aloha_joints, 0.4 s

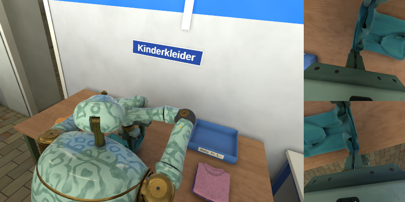R joints 125 4 -98 110 140 -102 135, 371 16 960, 4 -12 -99, -3 -99 12, 5. L joints 100 17 -76 94 131 -118 -64, 491 8 958, -3 -14 -99, 2 99 -14, 4. Torso joints 231. Base. Camera -239 -329 1665, 80 32 -51, 41 -91 6
[1.737, 0.295, -1.323, 1.648, 2.294, -2.066, -1.116, 0.03, 2.175, 0.077, -1.716, 1.914, 2.439, -1.782, 2.350, 0.04, 0.231, 0.000, 0.000, 0.000]

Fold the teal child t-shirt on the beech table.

[1.736, 0.298, -1.321, 1.651, 2.292, -2.063, -1.117, 0.02, 2.180, 0.069, -1.720, 1.909, 2.444, -1.786, 2.353, 0.02, 0.231, 0.004, 0.086, -0.001]
